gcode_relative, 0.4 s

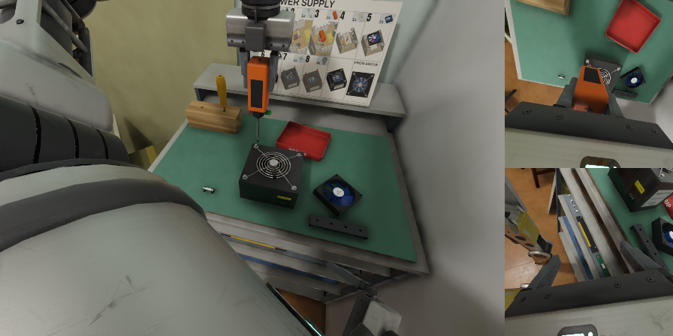R 231 -12 29, 16 76 -63, 86 21 47, 110. L 401 327 290, 0 -1 -100, 49 -87 1, 42. Base. Head 44 51. Camera 96 54 506, 45 44 -78, 69 -72 0

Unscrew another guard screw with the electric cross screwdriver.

T2 G91 G1 X35.4 Y-58.4 Z9.1 A-0.3 B-0.2 C0.0 S32.0
